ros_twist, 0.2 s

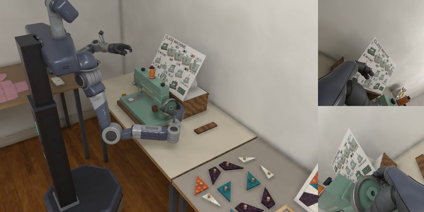R 493 -313 956, 4 100 -3, 100 -4 0, 92, tips 16 -8 124, 21 99 125, 3 100 125, -13 96 122, -27 93 108. L 491 225 1093, 1 -100 0, -100 -1 2, 62, tips 15 -8 125, 24 -85 126, 6 -85 126, -10 -40 66, -22 -39 60. Base. Camera -303 -1429 1879, 45 70 -56, 84 -54 1

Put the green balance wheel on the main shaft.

right_twist: {linear: {x: -0.001, y: 0.033, z: -0.002}, angular: {x: 0.00, y: 0.00, z: 0.00}}
right_gripper: {position: 0.077}
right_thumb: {thumb_x: 0.000, thumb_y: 0.000, thumb_z: 0.000}
right_index: {index_x: 0.000, index_y: 0.000, index_z: 0.000}
right_middle: {middle_x: 0.000, middle_y: 0.000, middle_z: 0.000}
right_ring: {ring_x: 0.000, ring_y: 0.000, ring_z: 0.000}
right_little: {little_x: 0.000, little_y: 0.000, little_z: 0.000}
left_twist: {linear: {x: 0.000, y: 0.000, z: 0.000}, angular: {x: 0.00, y: 0.00, z: 0.00}}
left_gripper: {position: 0.062}
left_thumb: {thumb_x: 0.000, thumb_y: 0.000, thumb_z: 0.000}
left_index: {index_x: 0.000, index_y: 0.000, index_z: 0.000}
left_middle: {middle_x: 0.000, middle_y: 0.000, middle_z: 0.000}
left_ring: {ring_x: 0.000, ring_y: 0.000, ring_z: 0.000}
left_little: {little_x: 0.000, little_y: 0.000, little_z: 0.000}
cmd_vel: {linear: {x: 0.000, y: 0.000}, angular: {z: 0.00}}
